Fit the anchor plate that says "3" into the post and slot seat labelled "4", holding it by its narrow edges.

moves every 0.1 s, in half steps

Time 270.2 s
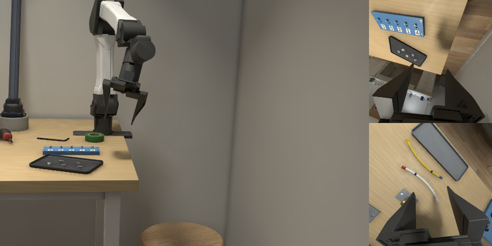C512 R298582589523583449458461418075 L456583613485590459597521509075

L500500500500500500495
L491502492501496498500
L480504480500492496491
L461508464500486493500
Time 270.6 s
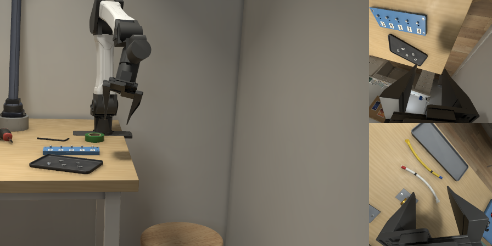C512 R298582589523583449458461418075 L453583611488590458597519513061

L442514449500480488490
L431518440500474486500
L429522436501472484491
L432530436501472484500
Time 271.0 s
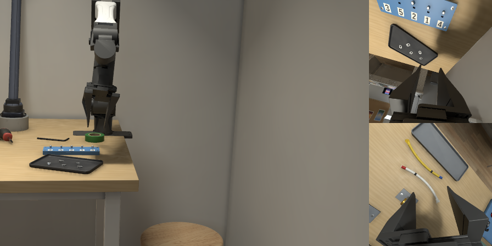C512 R298582589523583449458461418075 L441586600503591458595510528042

L433534434500472486491
L443542433500474486500
L457548437499476487491
L472550451498480489500
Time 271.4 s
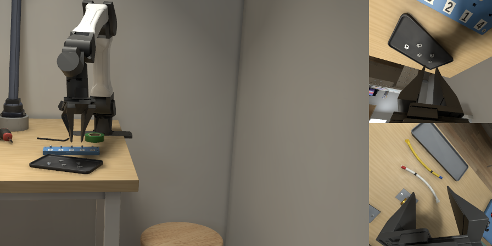C512 R298582589523583449458461418075 L431595589518589459590502544024

L487544468498486492500
L496530483
hold
hold
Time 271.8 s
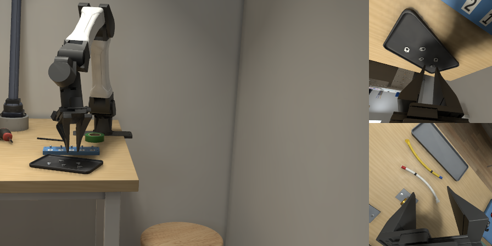C512 R298582589523583449458461418075 L430599586522589459588500547024

hold
L512514496501494498500
L523524493501490498500
L523532493500490500500
L522530495500490500500
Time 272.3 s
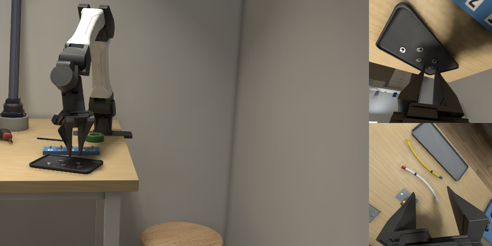C512 R298582589523583449458461418075 L433602585524589461586500551024

L517526499500490500500
L512520500
hold
hold
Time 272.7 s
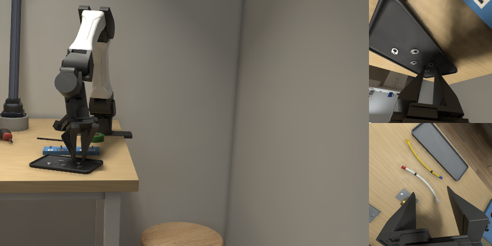C512 R298582589523583449458461418075 L435606585525589461584500554024

hold
L500506500502498501496
L497508501502500501500
L497508501502500501500
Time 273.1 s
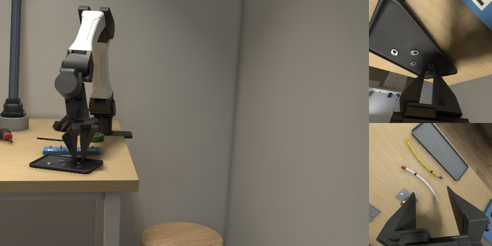C512 R298582589523583449458461418075 L434606585525589462584500554020

L500506500
hold
L500506500
hold
L497506501502500501500
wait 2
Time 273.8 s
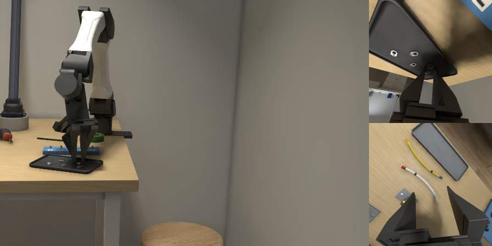C512 R298582589523583449458461418075 L434607585525589462584500554020

hold
L500502500500500500497
hold
L500502500501500503497
hold
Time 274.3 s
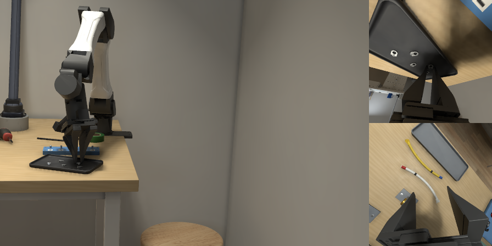C512 R298582589523583449458461418075 L435607585524589462584500554015

L498502499500500500497
hold
L502502501500498500497
hold
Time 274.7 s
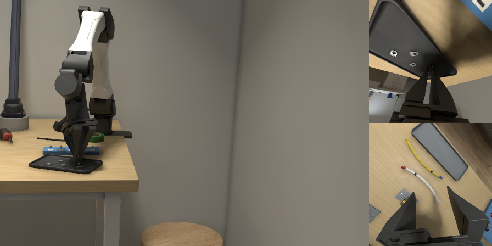C512 R298582589523583449458461418075 L434607585524589462584500554009

hold
hold
L501484506500502500500
L502466515502506501500
L504448543501514503500
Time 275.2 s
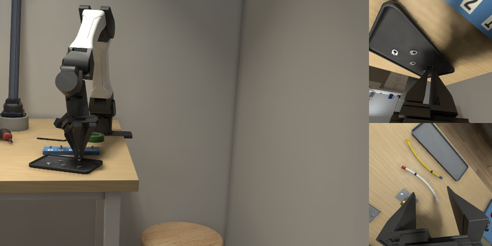C512 R298582589523583449458461418075 L435603587523590463585500552010

L508440566498520503500
L512448586501522506500
L509466594507524507500
L508488595520524510500
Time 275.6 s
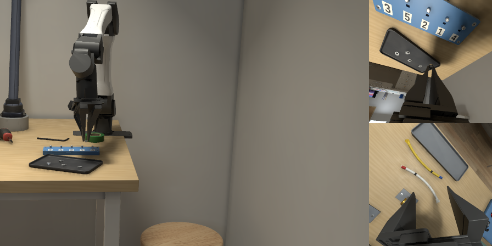C512 R298582589523583449458461418075 L437595602514591461592502539010

L507502594526522512500
L506512587527520513500
L507518578524518511500
L505524555518512509500
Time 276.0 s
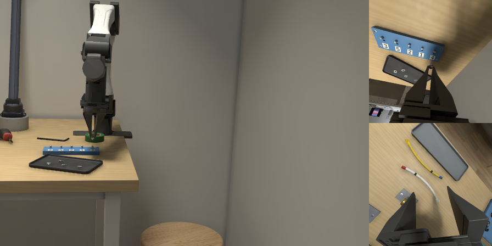C512 R298582589523583449458461418075 L438597617504597476596503528010

L502526534
L499518516503504502500
L500510507502502501500
L502502501
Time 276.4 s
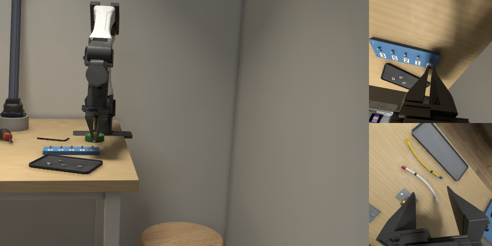C512 R298582589523583449458461418075 L439600620502598479596504526010

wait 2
L497506501500500500500
L493512500501500498500
L493514500
L493514500502500497500
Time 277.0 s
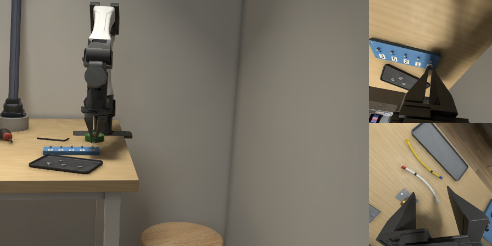C512 R298582589523583449458461418075 L438601620503598479596503526010

hold
hold
hold
L501504503
L502504504503500499500
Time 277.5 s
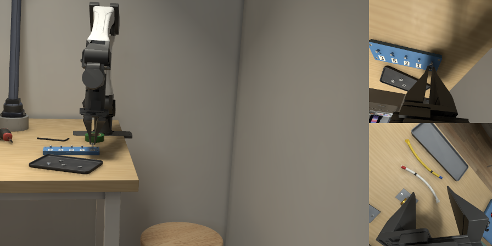C512 R298582589523583449458461418075 L437602620504598479596502526010

L501508503
L501510503506500499500
L502510504
L501508503504498500500
